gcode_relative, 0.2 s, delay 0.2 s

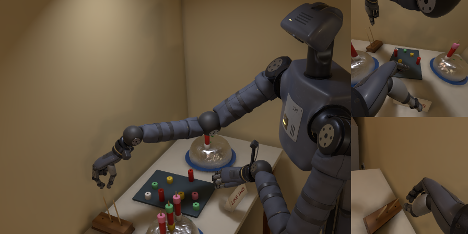R 754 -151 997, 12 10 -99, 99 -4 12, 8, tips 14 31 124, 16 56 126, 4 52 123, -10 40 66, -21 39 60. L 271 -198 926, -15 -65 -75, -98 22 0, 96, tips 15 12 123, 21 -106 124, 4 -106 125, -13 -107 122, -28 -104 102. Camera 559 1065 1907, -6 -88 -48, -99 11 -7

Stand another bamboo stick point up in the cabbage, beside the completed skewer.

T1 G91 G1 X5.4 Y13.2 Z-2.2 A0.0 B0.0 C0.0 S7.2
